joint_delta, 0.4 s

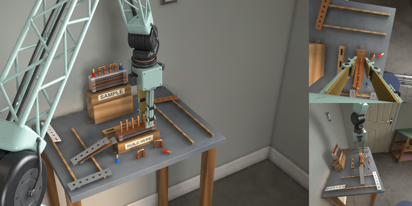R joints 48 52 101 -2 27 -136, 554 -592 899, -1 -1 -100, -100 0 1, 31. Torso joints 245. Base. Camera -597 18 1795, 74 -41 -53, -49 -87 -1

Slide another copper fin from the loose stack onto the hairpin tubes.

R500500500501500499513 B500500500
